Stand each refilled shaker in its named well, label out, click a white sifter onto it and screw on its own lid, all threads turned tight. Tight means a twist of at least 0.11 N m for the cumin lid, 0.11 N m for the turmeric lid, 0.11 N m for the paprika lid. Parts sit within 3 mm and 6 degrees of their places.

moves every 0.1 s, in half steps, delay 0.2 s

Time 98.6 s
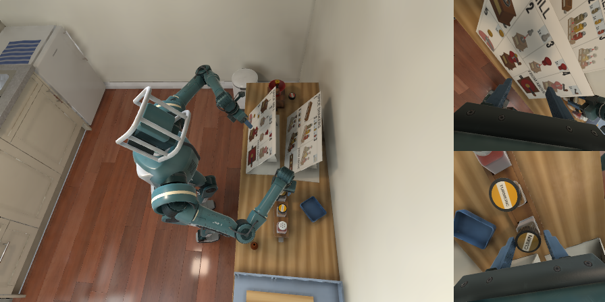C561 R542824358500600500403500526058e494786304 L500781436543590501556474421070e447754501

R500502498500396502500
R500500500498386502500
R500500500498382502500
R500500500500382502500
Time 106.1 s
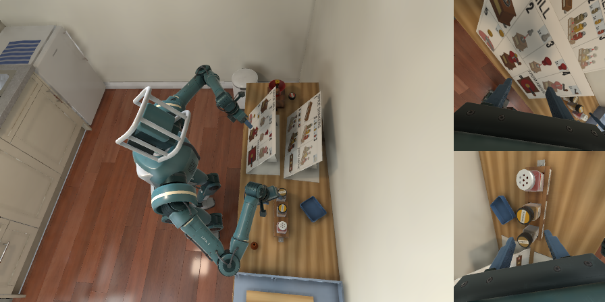C561 R531807343543590509412544482060e479778272 L500780436543590501556474421070e447754501

B500512490
B500516487
B500519484
B501522481
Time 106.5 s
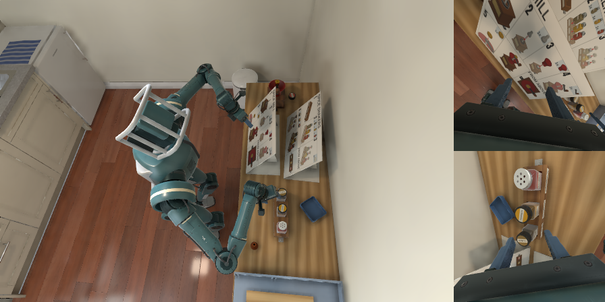C561 R529807345543590507411544485060e475778275 L501780438543590499554474420070e450754505

B501525479
B501528477
B500530475
B500532473
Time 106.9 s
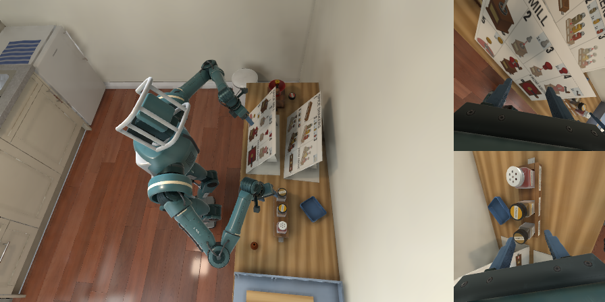C561 R525807348543590505411544490060e467778282 L503780443542590497549474416070e457754512

B501534471
B501536470
B501538469
B501538468
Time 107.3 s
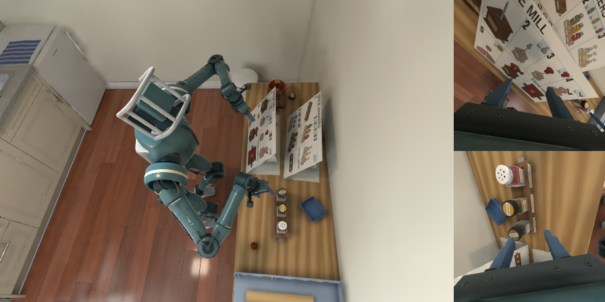C561 R520807352544590501410544498060e456778291 L506780449542591493541474413070e466754522

B502538467
B501538468
B501539468
B501538468
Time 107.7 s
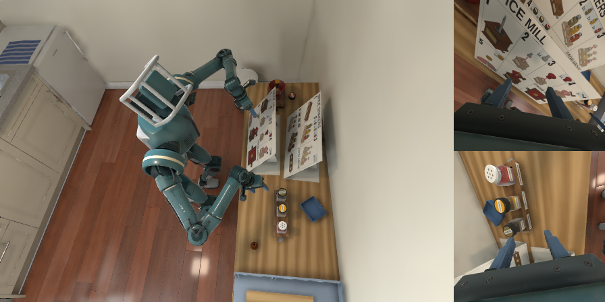C561 R514807357543590497410544507060e445778303 L510780455541591489532474409070e477754532

B501537468
B501536470
B501534472
B501532473
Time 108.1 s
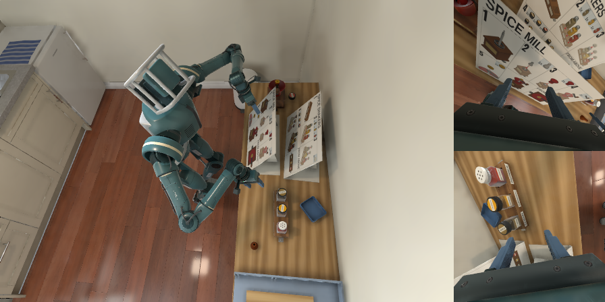C561 R509807363543590492411544515060e435778316 L515780461540590485524474406070e489754540

B501531474
B501528477
B500525479
B500522481
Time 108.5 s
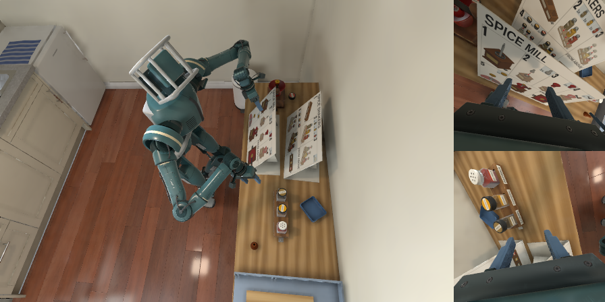C561 R506807367542590490413544522060e430778324 L518780465539590482517474405070e497754545

B500519484
B500515487
B500512490
B500508493
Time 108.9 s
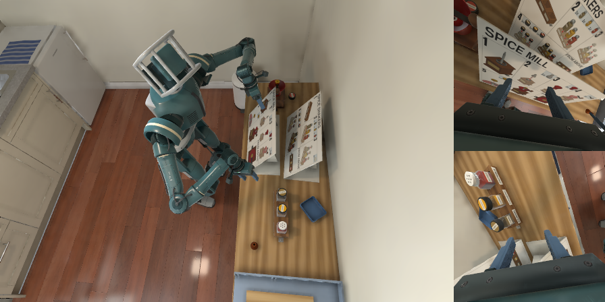C561 R504807371542590487414544527060e424778334 L522781468538590480511474404070e507754550

B500505496
hold
hold
hold
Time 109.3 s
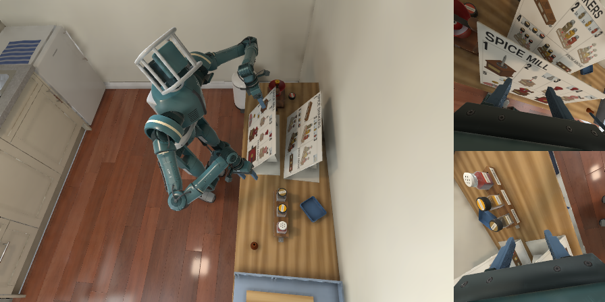C561 R503807372541590486414544528060e423778336 L522780468537590480510474404070e509754550

L511492520500498503500
L523484544501498504500
L536480566502496506500
L546478579502494509500
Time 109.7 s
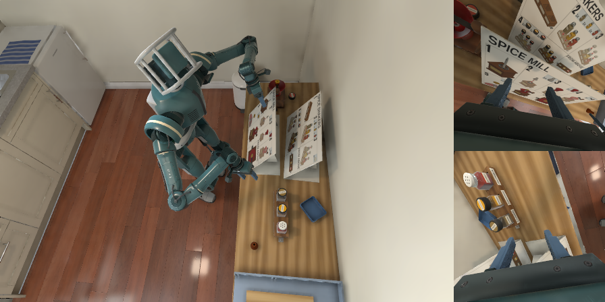C561 R503807372541590486414544528060e423778336 L525779473536591480511475404070e506754555

L555482587503494510500
L562488589503494510500
L566498588502494509500
L569506585502494509500
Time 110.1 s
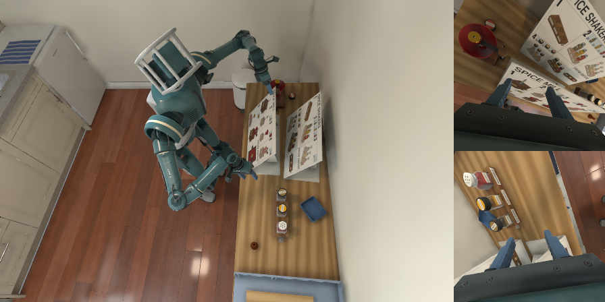C561 R503807372541590486414544528060e423778336 L534775489531594483516477404070e500753563

L573516577504492507500
L577526572505492509500
L580538566505492509500
L581546558504494507500
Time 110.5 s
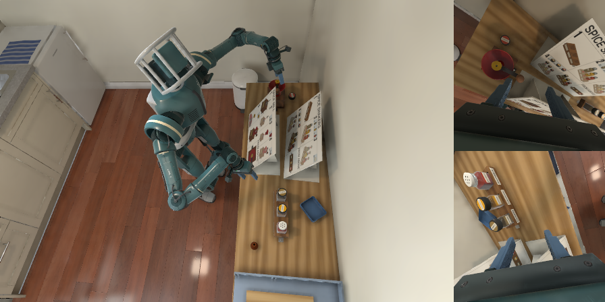C561 R503807372541590486414544528060e423778336 L552778509524596486524481405070e495754570

L580554551504494507500
L579558546505492509500
L578564539505492509500
L576568536504494507500
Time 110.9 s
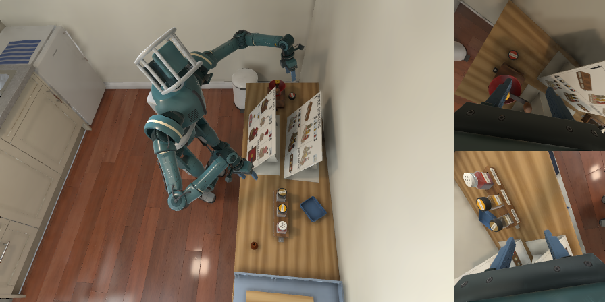C561 R503807372541590486414544528060e423778336 L567788520518598489529484406070e497756567

L573572536505494506500
L570576536506492508500
L559580532505492506500
L544584529505494506500
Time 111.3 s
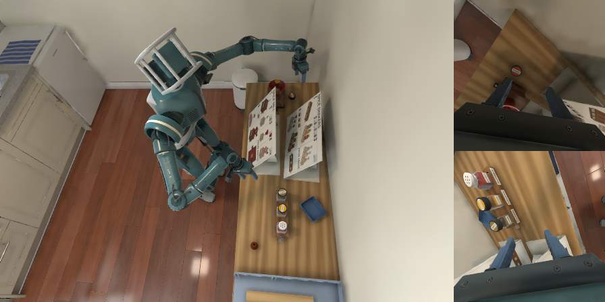C561 R503807372541590486414544528060e423778336 L585805530510599493535490407070e507759553

L502584519505494506500
L460580504505494506500
L439580498506494508500
L438578494506494508500
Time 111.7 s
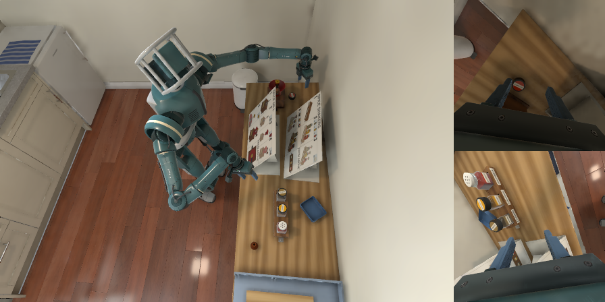C561 R503807372541590486414544528060e423778336 L586823534505600497540495408070e509765548

L455566493504494505500
L476552496501496504500
L492530499
L499512498
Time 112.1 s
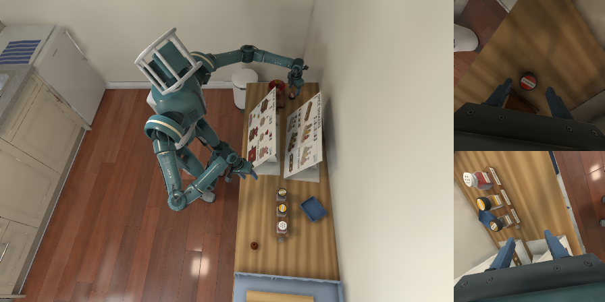C561 R503807372541590486414544528060e423778336 L576838533501600500544500410070e504771554

hold
hold
L500510500
L499522498501498502500
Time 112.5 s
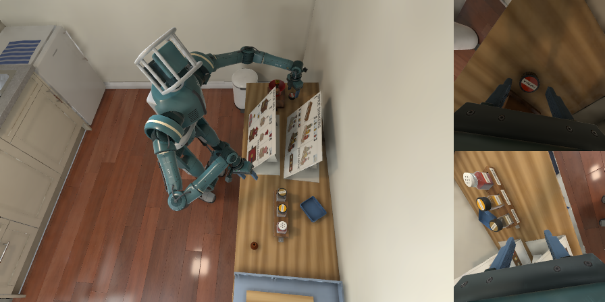C561 R503807372541590486414544528060e423778336 L575839533500600500544500410070e504772553

L497528497
L499528498
L499528498
L499524498
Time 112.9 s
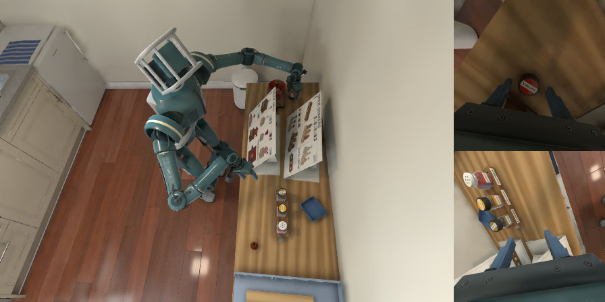C561 R503807372541590486414544528060e423778336 L575844533499600500545501410070e504774551

L499514498
L500504500
hold
L500500500500500500460
